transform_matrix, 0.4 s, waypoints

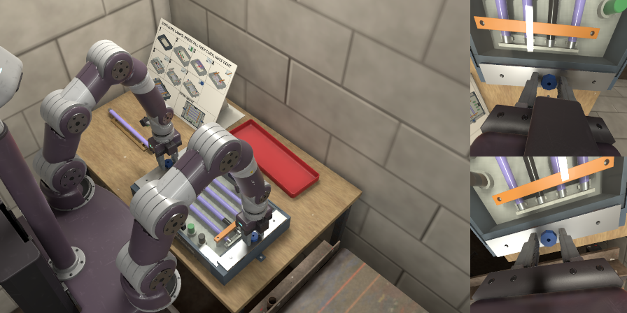R 392 -193 79, 0 0 -100, 100 -8 0, 39. L 387 203 79, -1 0 -100, -100 9 1, 39. Base. Camera -128 -682 1241, 45 48 -75, 73 -68 -1
right matrix: 0.083 0.997 -0.004 0.392 0.997 -0.083 -0.003 -0.193 -0.003 -0.004 -1.000 0.079; gripper: 0.039
left matrix: -0.088 -0.996 -0.010 0.387 -0.996 0.088 -0.002 0.203 0.003 0.010 -1.000 0.079; gripper: 0.039
base: 0.000 0.000 0.000

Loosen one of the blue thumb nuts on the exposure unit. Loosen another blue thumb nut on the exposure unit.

right matrix: 0.792 0.610 -0.004 0.392 0.610 -0.792 -0.001 -0.193 -0.003 -0.002 -1.000 0.080
left matrix: -0.800 -0.600 -0.008 0.387 -0.600 0.800 0.006 0.203 0.003 0.010 -1.000 0.079
